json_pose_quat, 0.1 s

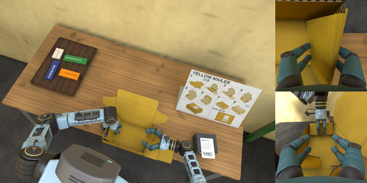R 405 -152 903, 1 98 -18, 100 -1 -1, 55, tips 19 -35 131, 19 36 132, -19 36 131, -19 -36 132. L 408 58 838, 0 -1 -100, -1 100 -1, 51, tips 18 33 132, 19 -34 131, -19 -36 131, -19 33 131. Base. Camera 20 -93 2085, 48 6 -88, 30 -95 10
{"right": {"position": [0.405, -0.152, 0.903], "rotation": [0.454, -0.549, -0.537, -0.452], "gripper": 0.055, "thumb": [0.019, -0.035, 0.131], "index": [0.019, 0.036, 0.132], "middle": [-0.019, 0.036, 0.131], "ring": [-0.019, -0.036, 0.132]}, "left": {"position": [0.408, 0.058, 0.838], "rotation": [0.000, -0.007, 1.000, -0.003], "gripper": 0.051, "thumb": [0.018, 0.033, 0.132], "index": [0.019, -0.034, 0.131], "middle": [-0.019, -0.036, 0.131], "ring": [-0.019, 0.033, 0.131]}, "base": [0.000, 0.000, 0.000]}

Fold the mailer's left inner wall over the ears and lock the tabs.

{"right": {"position": [0.405, -0.152, 0.901], "rotation": [0.454, -0.547, -0.537, -0.454], "gripper": 0.056, "thumb": [0.019, -0.036, 0.131], "middle": [-0.019, 0.037, 0.131], "ring": [-0.019, -0.039, 0.132]}, "left": {"position": [0.408, 0.059, 0.836], "rotation": [0.001, -0.007, 1.000, -0.002], "gripper": 0.047, "thumb": [0.018, 0.028, 0.132], "index": [0.019, -0.034, 0.132], "middle": [-0.019, -0.036, 0.130], "ring": [-0.019, 0.028, 0.131]}}
